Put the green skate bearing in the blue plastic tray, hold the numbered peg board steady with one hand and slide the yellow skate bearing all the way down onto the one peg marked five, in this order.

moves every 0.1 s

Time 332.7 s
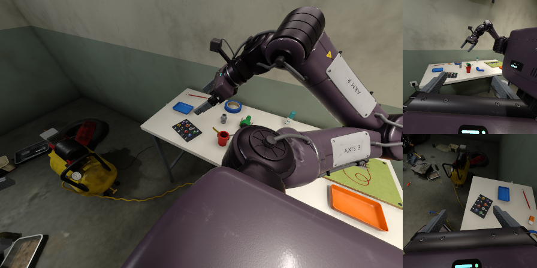C548 R498566352436573524525489596110e596554300 L416563267577507564564504423110e403571153

R501499499 L501499499
R500501501500501500500
R498503505500504500500
R496507512499508500500
R493512519498512500500
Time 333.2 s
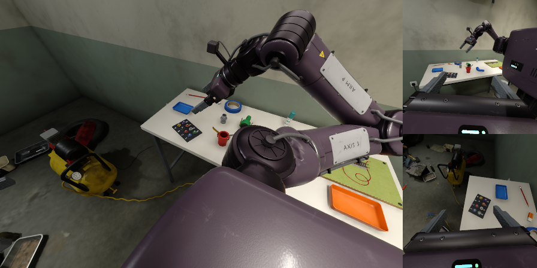C548 R496568356439574529533490594110e595553302 L416563267577507564564504423110e403571153

R492514522498515500500
R492515523498517500500
R492515522498518500500
R493514521498518501493
R494514519498518500500
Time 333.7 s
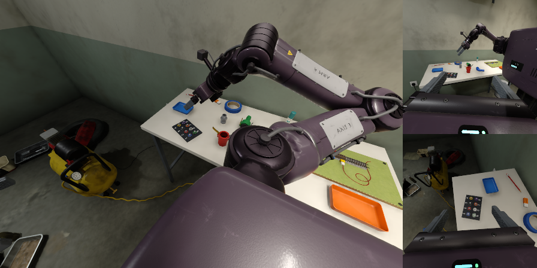C548 R492577368450575543561495579103e592548312 L416563267577507564564504423110e403571153

R495513516498518500488e489481521
R496512514498518500500e488481521
R497512512498518500488e484483524
R497512510498517500500e482483524
R498511509498517500488e480483524
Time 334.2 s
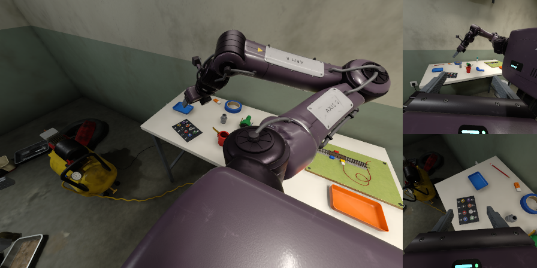C548 R489584376467578553584498554072e585538324 L416563267577507564564504423110e403571153

R499510506498518500500e479486525
R499510504498518500488e477489526
R500509503498516500500e475495525
R501507502498515500500e477496522
R502507501498514500487e478488516
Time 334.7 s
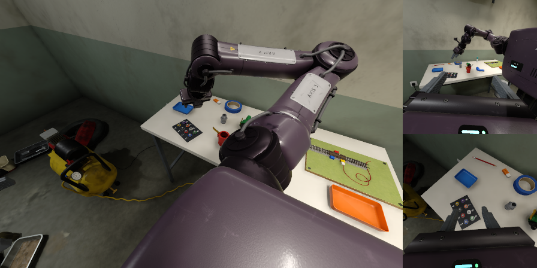C548 R489589378483580557596500528055e573532336 L416563267577507564564503423110e403571153

R502507501498514500500e475479512
R501507500498514500490e474476510
R501508500498515500500e473478510
R501508500498515500496e473480509
R501507500499512500500e476484507
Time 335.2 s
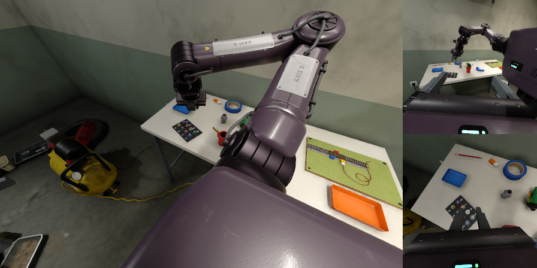C548 R489594379499582557600500501028e560520341 L416563267577507564564504423110e403571153

R501504499499508500500e482487503
R501502499499504500500e489491501
Re494496501
hold
R501499499500500500500
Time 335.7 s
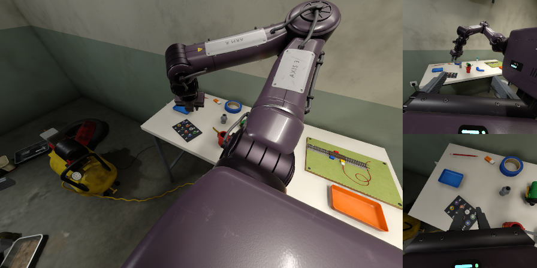C548 R489596379504583556600500493028e556517341 L416563267577507564564504423110e403571153

hold
hold
R501501499 L501502499
R501507499e498508501 L501507499e499508501
R501514499e498516501 L501514499e499516501
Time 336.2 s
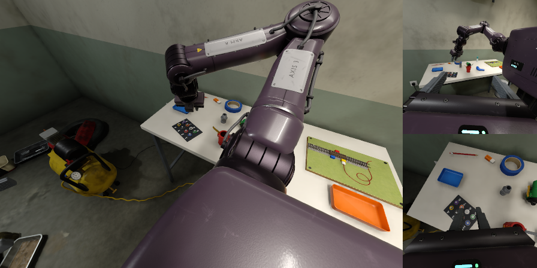C548 R489596379504583556600500493028e555516342 L416563267577507564564504423110e403570153

R501519499e498520501 L500520499e499521501
R501524499e498522502 L500524499e500522501
R501526499e497523503 L501526498e500522501
R501521499e498520501 L501521499e500520501
R501519499e499520500 L501519499e499520501
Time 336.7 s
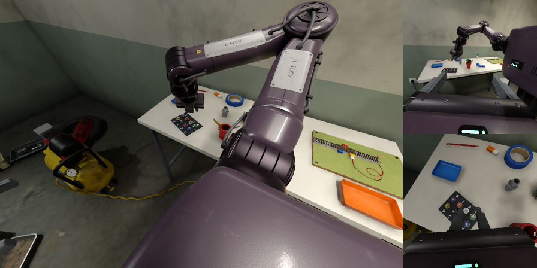C548 R489597379504583555600500493028e555517342 L416565267577507564564504423110e403572152

R502520499e499522501 L501521498e499521501
R501519499e498521501 L501520499e499521502
R501520499e498520501 L501520499e499521502
R501519499e498520501 L501519499e499520502
R501518499e498520501 L501518499e499519501
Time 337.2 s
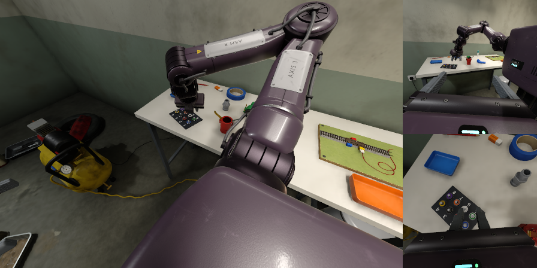C548 R489597379504583556600500493028e555516342 L416565267577507564564504423110e403571153

R501516499e499519500 L501516499e499519502
R501512499e499516499 L501512499e499518502
Re499508499 L500506499e499510502
R501500499
L501499498
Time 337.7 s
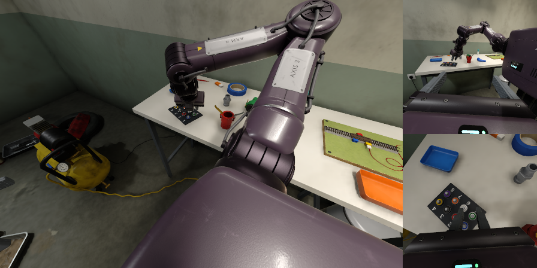C548 R489595379504583556600500493028e556516341 L416563267577507564564504423110e403571153

hold
hold
R502504497e498498500
R504509495e498495498
R505512496e495491497
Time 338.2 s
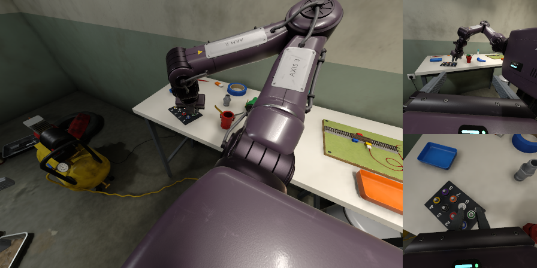C548 R489597378504583556600500493028e555515341 L416563267577507564564503423110e403571153

R503512498e491488497
R501511498e490490499
R500508498e492494500
R501503499e495497500
hold
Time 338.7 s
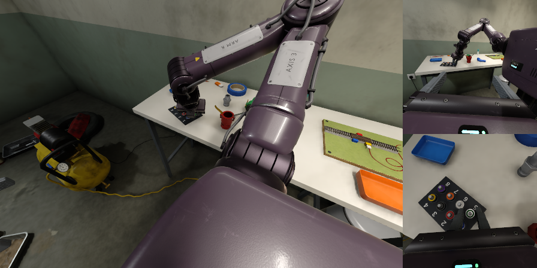C548 R490602378504583556600500493028e552511340 L416563267577507564564503423110e403571153

hold
R501499499500500500472
hold
hold
hold
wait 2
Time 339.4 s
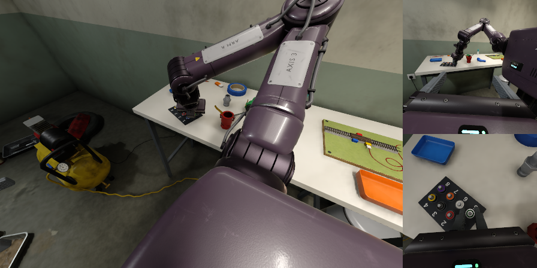C548 R490602378504583556600500493021e552511339 L416563267577507564564504423110e403571153

hold
R501494500e498494497
R500487500e498488492
R500480501e498483487
R498477507500499500500e500486488
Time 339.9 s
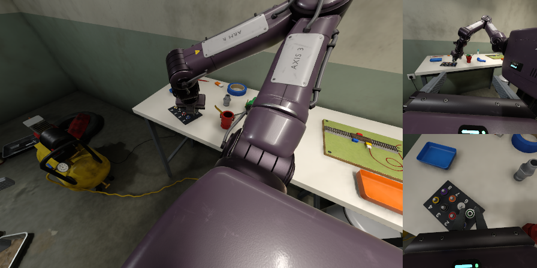C548 R490596379504583556600500493021e552506336 L416563267577507564564504423110e403571153

R491482523500497500500e497495498
R485490540500495501500e492503508
R482496549500493500500
R482499550501493500500
R481499550501493501500
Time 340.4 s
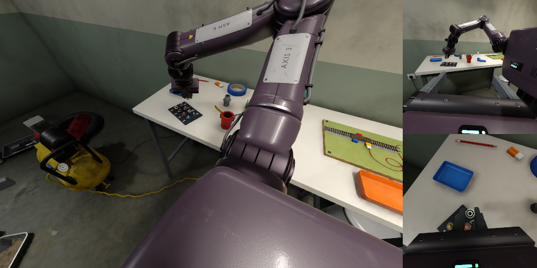C548 R481593402499583555600499503021e547507339 L416563267577507564564503423110e403571152

R481499550501493501500
R481499549501493501500
R481499549501493500500
R482501546501493500500
R484505540501494501500
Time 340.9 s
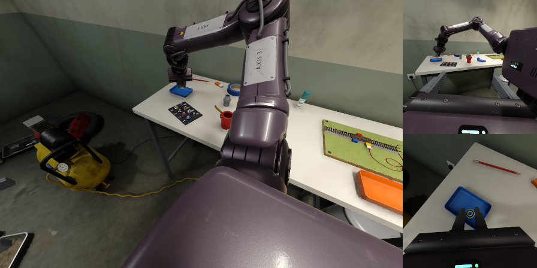C548 R470594429492583555599500516021e534511346 L416563267577507564564503423110e403571152

R490509525501496501500
R496511509
R500507501
hold
hold
hold
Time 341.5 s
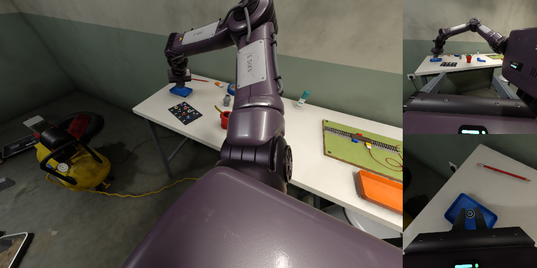C548 R468598434490583555598500518021e529514348 L416563267577507564564504423110e403571152

hold
hold
R501498498
R501498497
hold
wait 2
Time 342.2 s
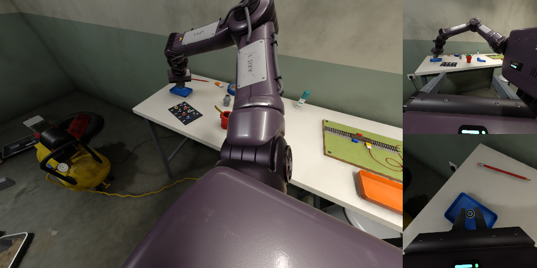C548 R468597433490583555598500518021e529514348 L416563267577507564564504423110e403571152

R501504499
R501510499
R500512499
R500509498500500500510
R501504498500500500508
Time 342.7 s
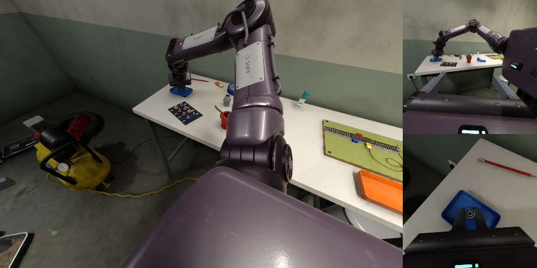C548 R468602433490583555598500518021e528516349 L416563267577507564564503423110e403571152

hold
hold
hold
hold
R500497499 L501500500500500500496
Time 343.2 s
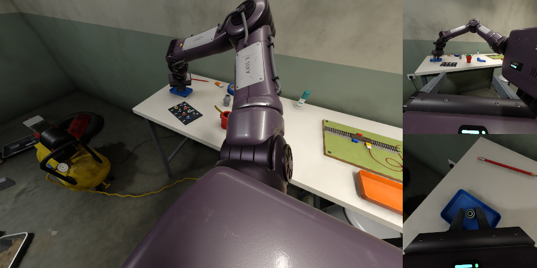C548 R468603433490583555598500518029e528516349 L416563267577507564564504423110e403571152

R500493499 L505501505500499500500
R501487498 L509504511500497500486
R501478494 L517508521500495500500
R500472487500502500500 L524512530499494500478
R500478473500505500500 L529514537499492500500
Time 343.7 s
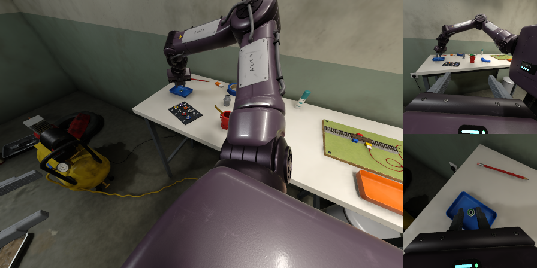C548 R468594431490583555599500517029e530512347 L423567276573508568568503427084e403577156

R499490459500507500500 L530515540499491501488
R499497453500508500500 L530515540499491501500
R499498452500509500500 L531516541498491500489
R499499452500509499500 L530516541499491500500
R498499453500509499500 L530516541499491500488
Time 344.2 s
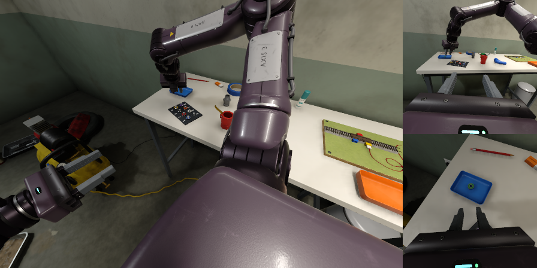C548 R467592407499583556600500502029e533507343 L439575300561510579579502439061e403587170

R499502457500508500500 L530516540499491500500
R500505463499506500500 L531516540499491501488
R500508477499504500500 L531516541498491501500
R500510490 L530516541498490500488
R500507497 L530516540499490500500
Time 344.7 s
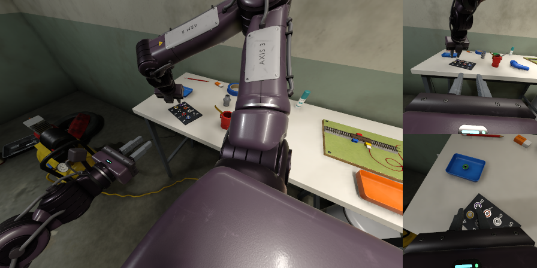C548 R467595392504583556600500493029e530505342 L456584323547512588588500453025e408596191

L531516540499491501488
R500498498 L530516540499491501500
L530516539499491500493
L529515537498492500500
L525513534498492501495e528507534
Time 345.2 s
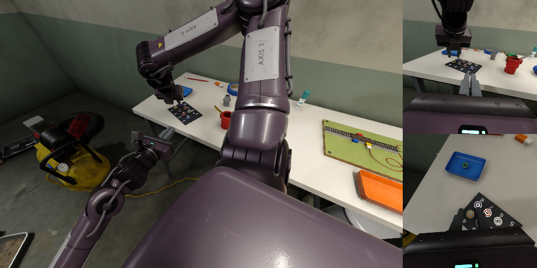C548 R467596391504583556600500493029e529505341 L472593345532515593594500467003e421603212

L518510525499494501500
L512506514500496500500
L506503506
hold
hold
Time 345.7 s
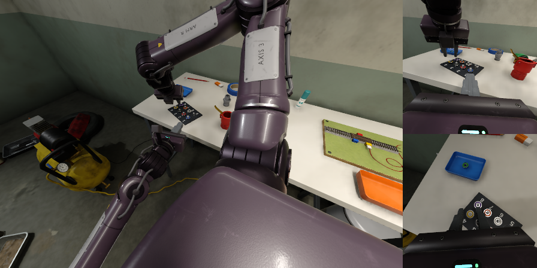C548 R467596391504583556600500493029e529505341 L477596353526516595596500474000e427604219

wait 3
L500498498
hold
L500499498
hold
hold
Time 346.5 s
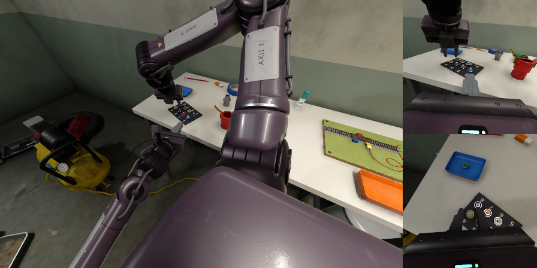C548 R467596391504583556600500493029e529505341 L477596353526516595596500474000e427604219

R500502499 L502500504
R500506499 L504502511
R500508500 L507504520
R501508500 L509505525
R501507499 L507508519
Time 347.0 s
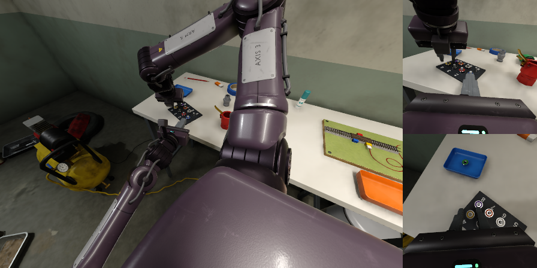C548 R467600392504583556600500493029e528506342 L480598362526516595596500473000e431602226

R501507498 L504510510
R500505498 L501509503
R500503498 L500505500
R500501499 L501502499
hold
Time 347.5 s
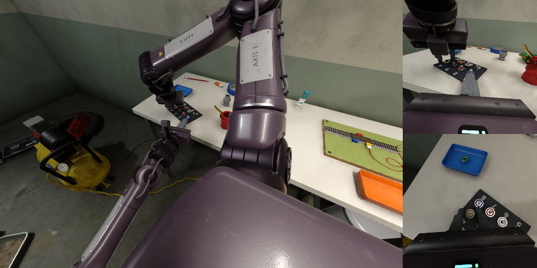C548 R467602392504583556600500493029e527507343 L481602365526515595596500474000e434602228

hold
R501499499500500500471 L500502498
hold
R500499498
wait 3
R500498499
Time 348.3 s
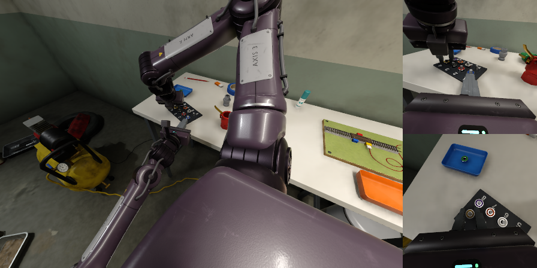C548 R467602392504583556600500493021e527507343 L481602365526515595596500474000e434602228

R500494499
R501489499
R502484498
R506481496
R518485489
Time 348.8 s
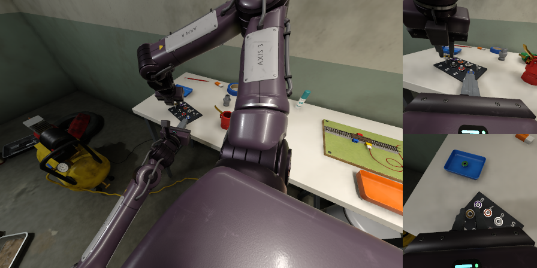C548 R468596391504583556600500493021e530505341 L481601365526515595596500474000e434602228

R530492481e530499494
R537497476e532495488 L501502499499500501500
R539499476e531492483
R534500480e527497485
R525502484
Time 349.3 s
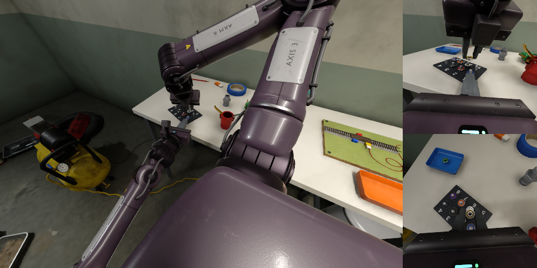C548 R484595381503583556600501493021e548503335 L481602365526515595596500473000e433602228

R514505490
R506507496
R502505498
hold
R500499499 L500502498
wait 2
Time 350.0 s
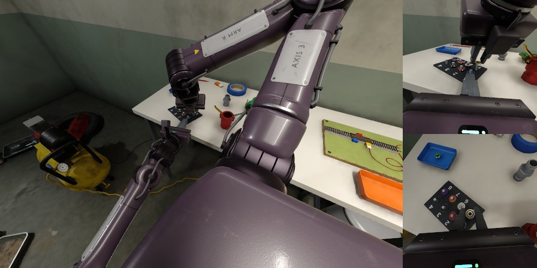C548 R489597378504583556600500493021e551504334 L481602365526515595596500474000e433602228

hold
R501501499
R501503499
R500503499
R500502499
R500502499
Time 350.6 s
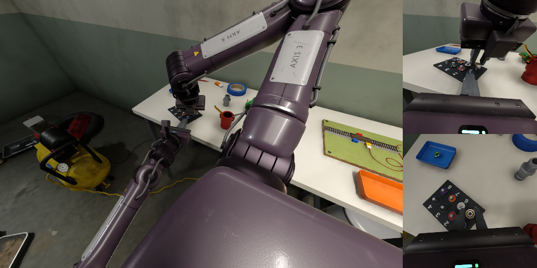C548 R489599378504583556600500493021e550504335 L481602365526515595596500474000e433602228

R501503498
hold
hold
R500500499
hold
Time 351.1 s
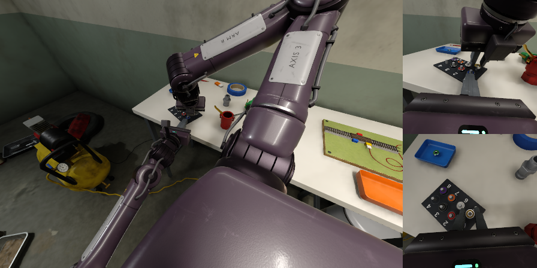C548 R490600378504583556600500493021e550505335 L481602365526515595596500474000e433602228

hold
R500502499
R501505499
R501505499
R500504499
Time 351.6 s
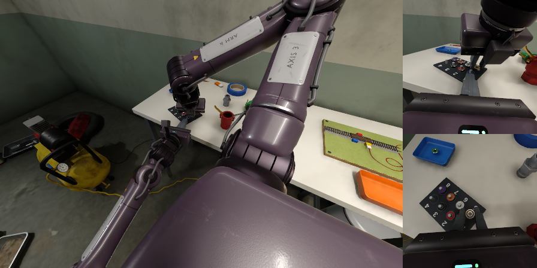C548 R490602378504583556600500493021e549506336 L481602365526515595596500474000e433602228

R500502499
hold
hold
R500500499500500500510
R501500499500500500508
hold
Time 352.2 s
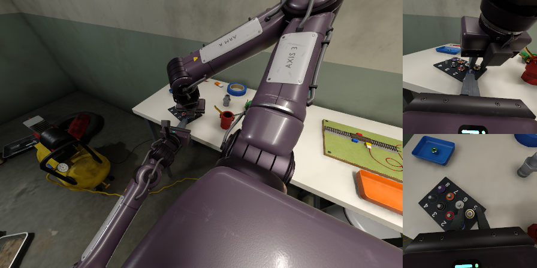C548 R490602378504583556600500493031e549506337 L481602365526515595596500474000e433602228

R500500499
R500496499
R500492499
R500486499 L500500498
R500479498 L500495498
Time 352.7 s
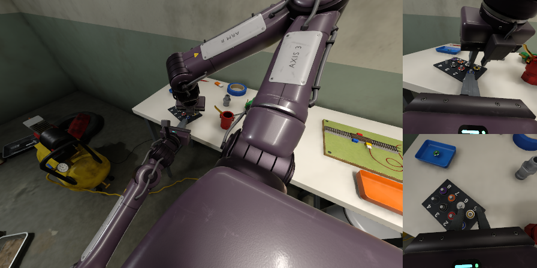C548 R490598378504583556600500493029e550505335 L481601365526516595596500474000e433601228

R501472496 L499490496500500500510
R503465493 L498485491500500500508
R505463489 L496485482500500500521
R505466485 L493487472e488507481
R505474485 L491491467500500500535e487509475
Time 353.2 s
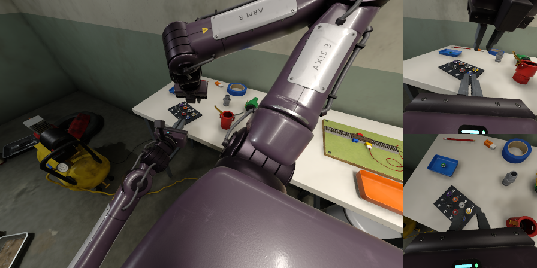C548 R491581373504583556600500493029e557500326 L478595355526516595596500474007e429602223

R504483489 L491492467e487506476
R503491494 L494493474500500500526e489504481
R501497497 L496495483e494502488
L498497490
hold
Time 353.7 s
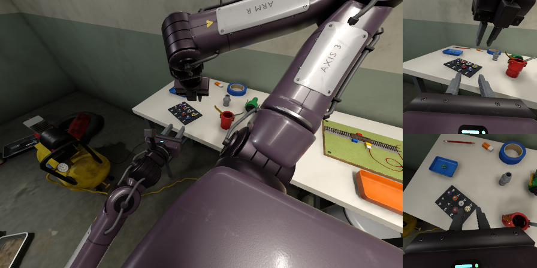C548 R492578371504583556600500493029e559499323 L475593345526516595596500474040e424605214

hold
hold
hold
hold
hold
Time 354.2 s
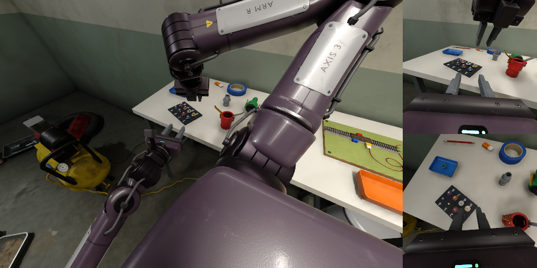C548 R492578371504583556600500493029e559499323 L475593345526516595596500474040e424605213

hold
hold
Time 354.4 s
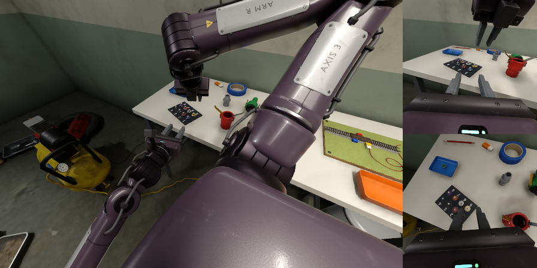C548 R492578371504583556600500493029e559499323 L475593345526516595596500474040e424605213

hold
hold
hold
hold
hold
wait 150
done
